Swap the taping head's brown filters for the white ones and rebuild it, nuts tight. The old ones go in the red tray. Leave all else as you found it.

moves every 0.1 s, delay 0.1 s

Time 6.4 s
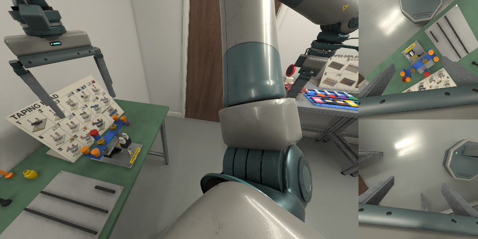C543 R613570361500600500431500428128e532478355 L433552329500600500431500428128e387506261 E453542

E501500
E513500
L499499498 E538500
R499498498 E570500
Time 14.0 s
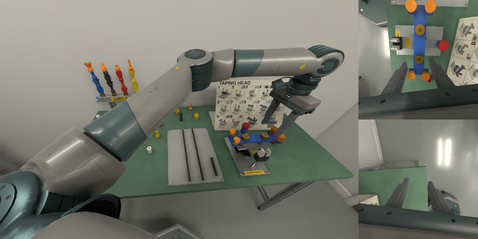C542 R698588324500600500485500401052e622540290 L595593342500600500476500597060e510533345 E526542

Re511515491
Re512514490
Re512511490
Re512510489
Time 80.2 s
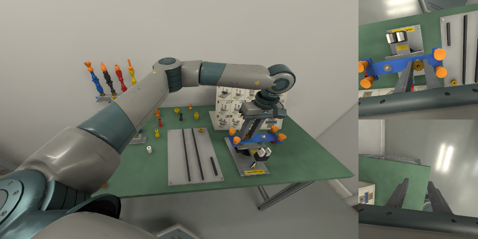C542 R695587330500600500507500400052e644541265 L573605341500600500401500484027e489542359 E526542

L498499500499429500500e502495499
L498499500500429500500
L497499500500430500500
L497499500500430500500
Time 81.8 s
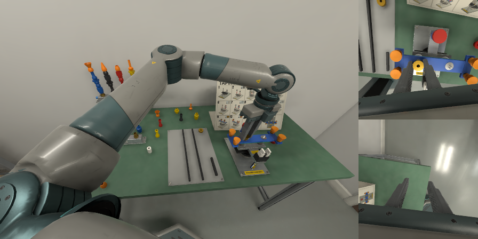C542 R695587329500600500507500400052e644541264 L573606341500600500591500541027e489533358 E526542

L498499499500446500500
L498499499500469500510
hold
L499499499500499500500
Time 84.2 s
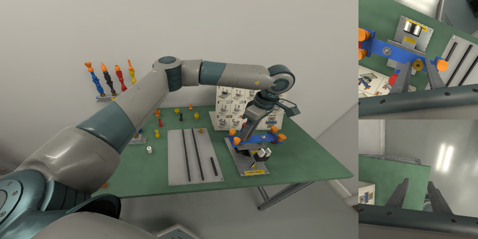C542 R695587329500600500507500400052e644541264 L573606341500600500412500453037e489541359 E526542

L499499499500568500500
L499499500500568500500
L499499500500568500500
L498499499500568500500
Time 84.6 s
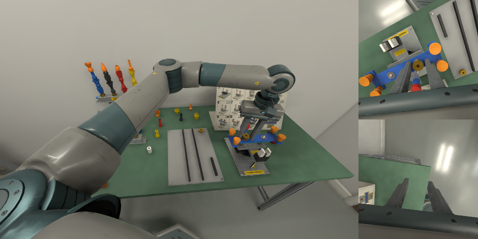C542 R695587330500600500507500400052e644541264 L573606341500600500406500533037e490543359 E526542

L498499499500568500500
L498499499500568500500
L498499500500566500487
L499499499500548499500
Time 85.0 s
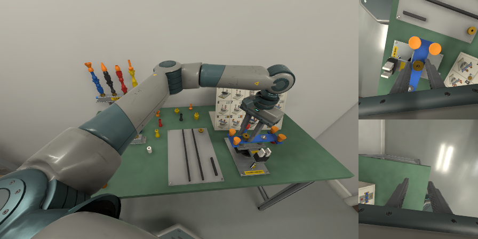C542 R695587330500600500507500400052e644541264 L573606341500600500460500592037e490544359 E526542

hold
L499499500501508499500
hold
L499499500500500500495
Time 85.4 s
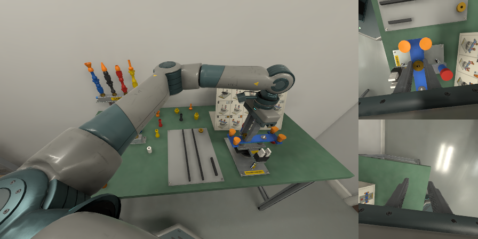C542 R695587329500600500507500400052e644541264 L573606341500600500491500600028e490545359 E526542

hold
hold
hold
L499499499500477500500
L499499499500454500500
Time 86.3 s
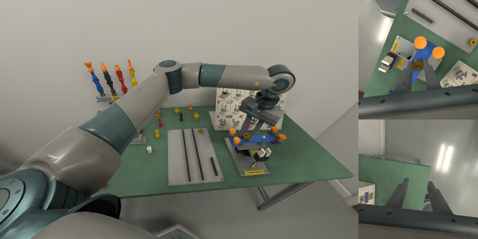C542 R696587330500600500507500400052e644541264 L573606341500600500427500568027e490544359 E526542

L498499500500432500500
L498499500500432500500
L498499500500431500500
L498499500500431500500
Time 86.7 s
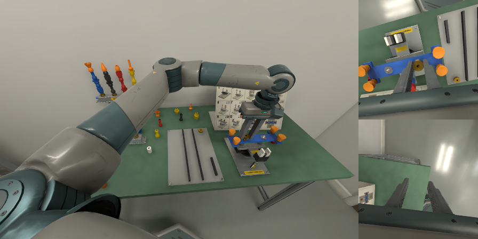C542 R695588330500600500507500400052e644541265 L573606341500600500400500493027e489542359 E526542

L498499500500432500500
L498499500500432500500
L497499500500432500500
L497499500500432500500
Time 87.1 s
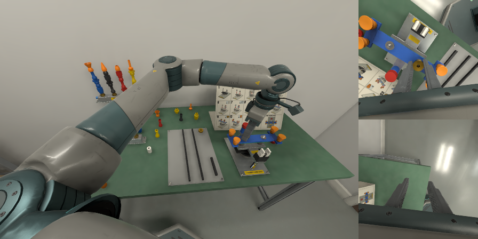C542 R695588330500600500507500400052e644541265 L573606341500600500438500422027e489541359 E526542

L497499500500432500500
L497499500500431500500
L497499499500431500500
L497499499500430500500e500494499
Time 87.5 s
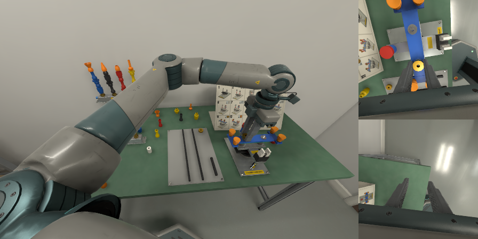C542 R695587330500600500507500400052e644541264 L573606341500600500516500401027e489539359 E526542

L497499499500430500500
L497499499500429500500
L497499499500429500500
L498499499500428500500
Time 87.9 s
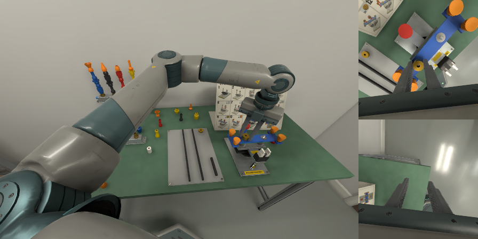C542 R695588329500600500507500400052e644541264 L573606341500600500585500447027e489537359 E526542

L498499499499428500500
L498499499499428500500e503491497
L498499499499429500500
L498499499500429500500
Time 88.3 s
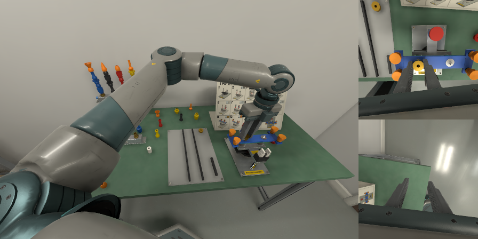C542 R695587329500600500507500400052e644541264 L573606341500600500595500531027e489534358 E526542

L498498499500436500500
L499497499500457500500
L499495499
L499496499500494500500
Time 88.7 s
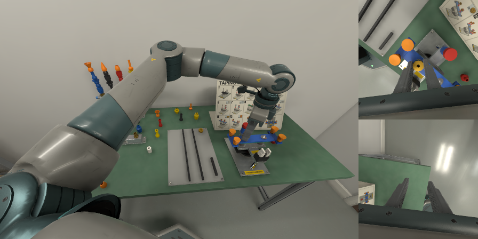C542 R695587329500600500507500400052e644541264 L573605341500600500555500584027e489530357 E526542

L498497499
hold
hold
R487500500 L499488499
R476500501e508510487 L498478500500502500500
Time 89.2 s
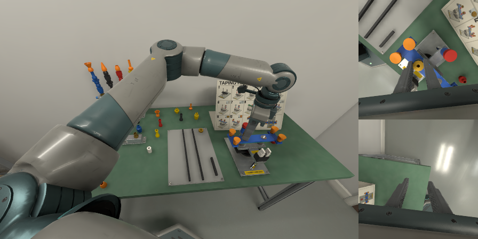C542 R695587330500600500507500400052e644541264 L573605341500600500553500585027e489529357 E526542

R459501502 L494469503500510500500
R447502503e512516480 L487468507500521500500
R438502505e509511482 L478476513500538500500
R436503506e507498484 L470487518500552500500
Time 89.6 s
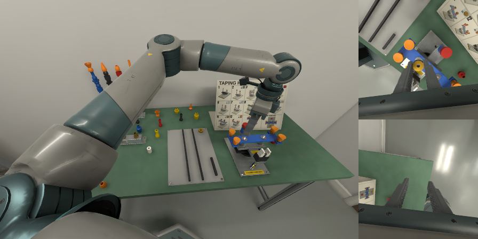C542 R684588331501600500507500400052e648546257 L571596342500600500561500579027e487525357 E526542

R436503506e505490489 L465496521500561500500e470517515
R437503505e502487493 L464498522500565500500e470519515
R437504505e500493500 L465500521500566500500e469521513
R438503505e497499506 L465499522500566500500
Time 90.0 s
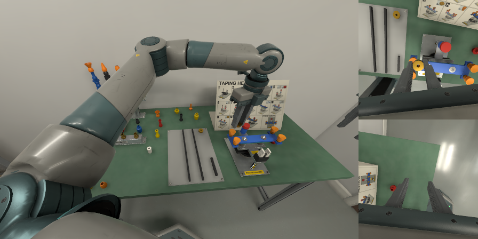C542 R663590333501600500507500400052e651545251 L561593349501600500597499523027e476529362 E526542

R438502505e495503511 L465499522500565500500
R438502506e494503513 L465499522500565500500
R438502506e492496516 L465501521501565500500
R439502506e491493517 L465504521501564500500
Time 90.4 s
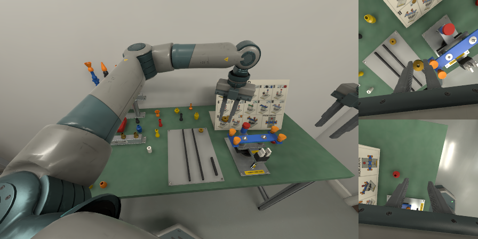C542 R643591335501600500507500400052e651544253 L550593357500600499585499447027e465533366 E526542

R440503505e490494518 L466510520500562500500
R438502506e488498522 L469523519500556500500
R436504506e485499526 L474540516500549500500
R434504506 L482556510500533500500
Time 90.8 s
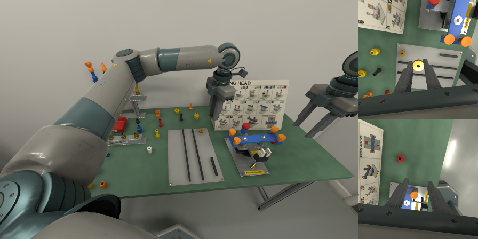C542 R622592338501600500507500400052e648542259 L539597365500600500526500403027e453539368 E526542

R434503506 L491563505
R434502506 L497566501501505500500
R437503505 L499566499
R449503503 L499561498
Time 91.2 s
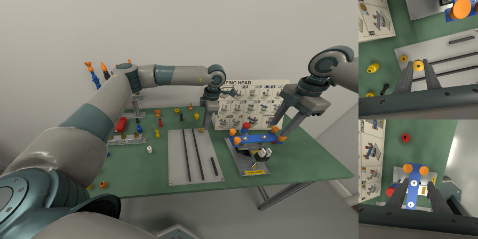C543 R600593340501600500507500400052e642541268 L534617368500600499497499400027e449551369 E526542

R463502502 L500551498
R480500501 L500536499
R491499499 L501523499
L500511499
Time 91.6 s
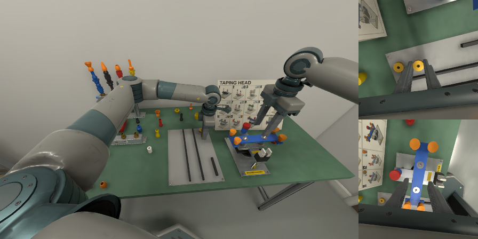C543 R585594342501600500507500400052e636542276 L534637367500600500497500400027e450562368 E526542

hold
R500499499
hold
hold
hold
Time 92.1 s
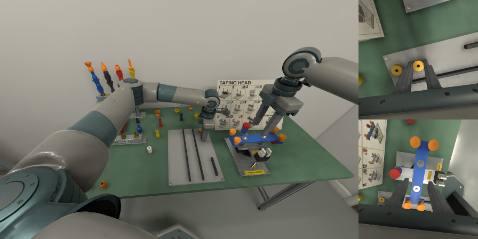C542 R584594342500600500507500400052e636542276 L534640367500600500497500400027e449564368 E526542

hold
R501499499 L500499499
R502499500
hold
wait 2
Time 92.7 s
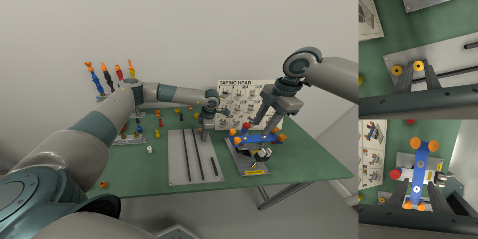C542 R585594342500600500507500400052e636542276 L534640367500600500497500400027e450564368 E526542

hold
L500500499500500500513
hold
hold
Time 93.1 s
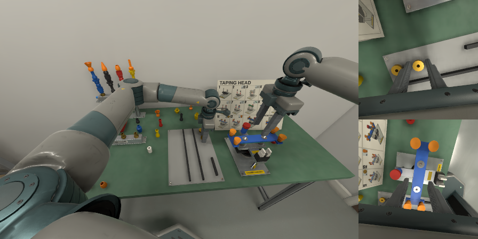C542 R585594342500600500507500400052e636542276 L535640367500600500497500400040e450564368 E526542

L500499499
R500503498 L500496499
R500510498501501500500e501504499 L500490499e501494500
R500520498 L500482499e501488501
R500529498 L499474499
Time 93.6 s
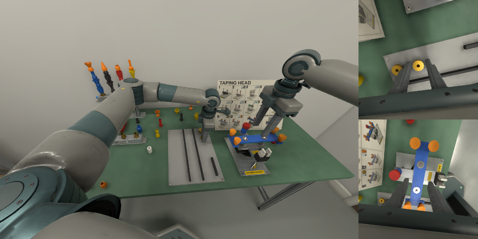C543 R585597342500600500507500400052e636543276 L535638367500600500497500400040e450564368 E526542

R499533498500500500500 L499472499
R500532499 L499476499
R499526499 L500484499
R500520499
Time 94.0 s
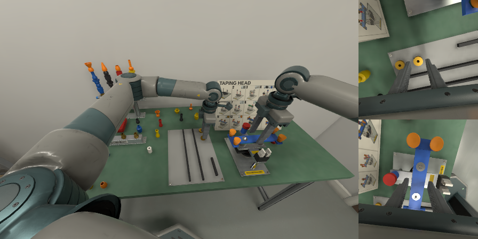C542 R585608342500600500506500400052e637548275 L535630367500600500497500400040e449558369 E526542

R499513499 L500496499
R500507499
hold
hold
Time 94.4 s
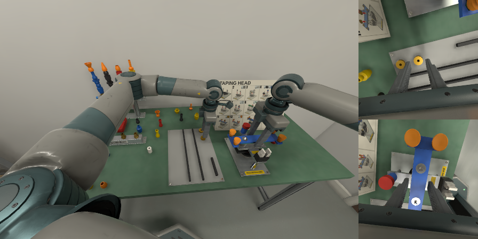C542 R585613342500600500506500400052e637552275 L535629367500600500497500400040e449557369 E526542

R499499499
hold
R499499499500500500474
hold
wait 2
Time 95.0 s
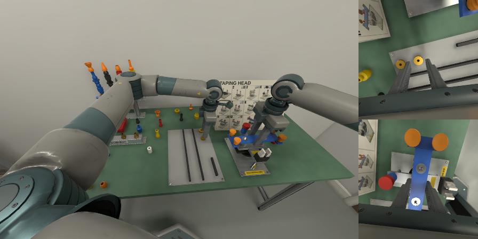C542 R585613342500600500506500400037e637552275 L535629367500600500497500400040e449557369 E526542

R500497499
R500492499
R500485499
R499479499
R499474499 L499493499
R499470499 L499484499
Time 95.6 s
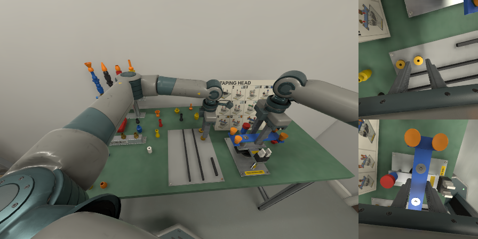C543 R585609342500600500506500400037e637550275 L535629367500600500497500400040e449557368 E526542

R503469499e498481501 L500468499500499500500
R509470500 L502452497500498500500
R520477500 L511446491500497500505
R534485501 L523451481500497500500
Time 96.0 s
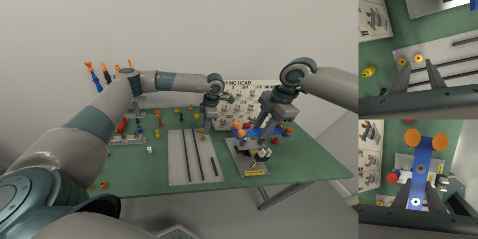C543 R586600342500600500506500400037e637544275 L535620367500600500498500400040e450552369 E526542

R547493502 L536463470500497500500
R557497504 L545476462500497500500
R563498504 L550484458500497500500
R564498504 L551489457500497500500
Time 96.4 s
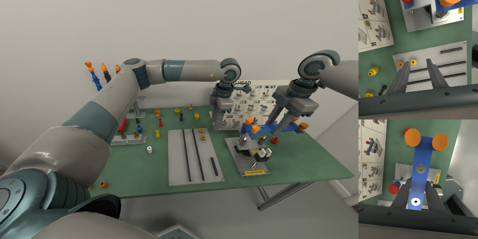C542 R601596343500600500507500400037e641543269 L545606359500600500502500400045e461544368 E526542

R564498503e510499485 L550490459500497500500e558491485
R563498503e507498488 L548492463500497500500e553492484
R564498504e505499492 L543498473
R564497505e502501497 L536509485
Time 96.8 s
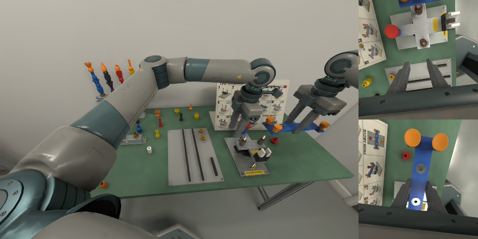C542 R623596344499600500506500400037e645543263 L563602345499600500505500400045e480541363 E526542

R564498505e500499499 L524520495500499499500
R562498505e497498505 L512528500
R559497505e495497507 L503530501
R552497504e493497510 L499528500
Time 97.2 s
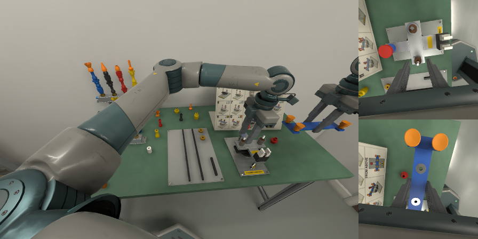C542 R646596346499600500506500400037e645543262 L573608341499600500507500400045e490544359 E526542

R542497503 L498520499
R530498501
R517497500 L498503499
R506497500
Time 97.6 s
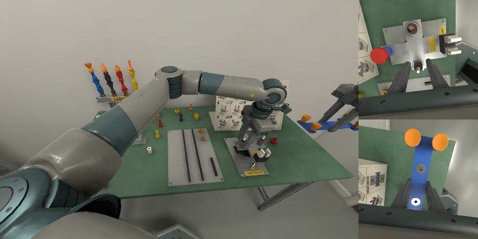C542 R662597347499600500506500400037e644543264 L573617341500600500507500400045e490549359 E526542

hold
hold
hold
hold
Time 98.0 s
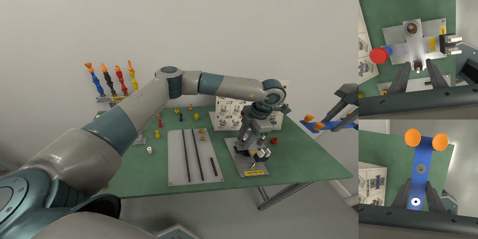C542 R665597347500600500506500400037e644543265 L573617341500600500507500400045e490549359 E526542

hold
hold
R497497500
R496497500
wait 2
L498499499
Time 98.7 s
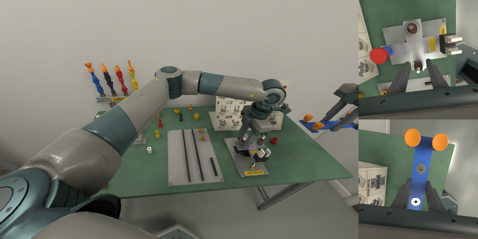C542 R664597347500600500506500400037e644543265 L573617341500600500507500400045e490549359 E526542

hold
L498499499500500500482
hold
hold
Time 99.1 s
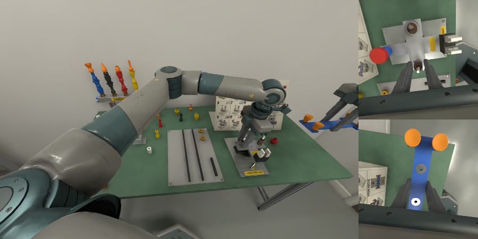C542 R664597347500600500506500400037e644543265 L573617341500600500507500400031e490549360 E526542

hold
L498497500500500500494
L498490500
L498479500
L499464499
L500454499
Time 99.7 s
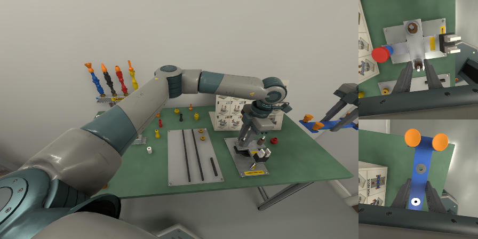C542 R664597347500600500506500400037e644543265 L573614341500600500507500400031e489548359 E526542

L505455499
L512467500
L522485501
L529503502
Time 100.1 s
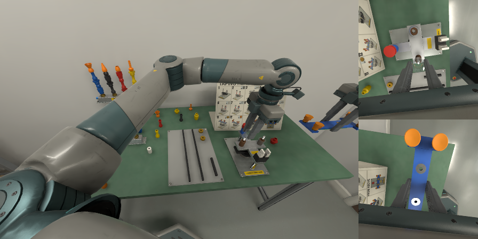C542 R664597347500600500506500400037e644543265 L575600341500600500507500400031e491539358 E526542

L525522502
L515537501
L505541499
L500536500
